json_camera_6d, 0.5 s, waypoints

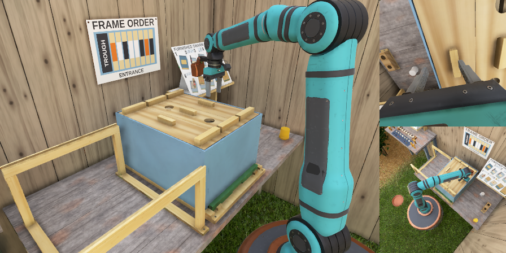R 114 -166 1160, 0 90 44, -66 33 -67, 74. Base. Camera 716, -1 -90 -44
{"arm": {"position": [0.114, -0.166, 1.160], "rotation": [0.752, 0.286, -0.594, -0.659, 0.332, -0.675], "gripper": 0.074}, "base": [0.000, 0.000, 0.000]}

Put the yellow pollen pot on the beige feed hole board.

{"arm": {"position": [0.309, -0.131, 1.264], "rotation": [0.752, 0.285, -0.595, -0.660, 0.329, -0.676], "gripper": 0.074}, "base": [0.000, 0.000, 0.001]}
